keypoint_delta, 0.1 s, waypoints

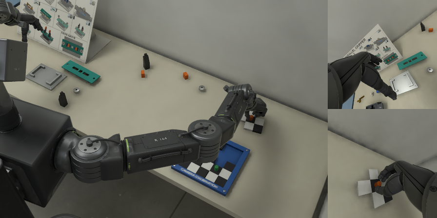R 337 1077 905, 0 100 0, 88 0 48, 19, tips 12 24 104, 20 55 105, 5 55 105, -9 33 56, -18 33 50. L -479 853 1094, 0 100 0, -37 0 -93, 81, tips 13 10 103, 18 -89 104, 3 -90 105, -11 -90 102, -24 -88 86. Base. Camera 1110, 0 75 66, 100 0 0

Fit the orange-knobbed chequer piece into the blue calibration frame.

R500509499511501506492500496t500506500i500495500m500493500r500500500l500500499 L499500500500500500500500500 B500500500
